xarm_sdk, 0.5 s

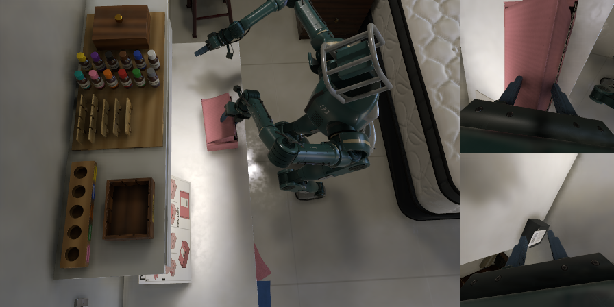R 615 -328 151, 82 13 -56, 37 64 68, 41. L 487 4 111, 39 0 -92, -92 -1 -39, 59. Base. Camera 524 692 1514, -2 -35 -93, -100 4 1
right.set_servo_cartesian([614.6, -328.1, 150.7, 129.8, 28.2, 120.6])
right.set_gripper_position(315)
left.set_servo_cartesian([487.1, 3.9, 111.3, -156.9, -0.2, -89.2])
left.set_gripper_position(457)
base.move(0.0, 0.0, 0.0)

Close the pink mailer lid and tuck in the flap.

right.set_servo_cartesian([679.7, -416.5, 144.2, 125.3, 3.5, 108.2])
right.set_gripper_position(398)
left.set_servo_cartesian([472.1, 2.9, 100.0, -177.2, -0.3, -89.6])
left.set_gripper_position(522)
